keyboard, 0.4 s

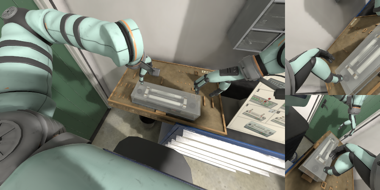R 223 286 205, 0 100 0, -92 0 40, 32, tips 12 17 104, 20 62 105, 5 62 105. L 5 277 283, 0 100 0, -38 0 -93, 50, tips 12 -8 104, 20 -71 105, 6 -70 105. Base. Head 18 52. Camera 1430, -2 82 57, 100 2 0

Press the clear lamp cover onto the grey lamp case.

esc
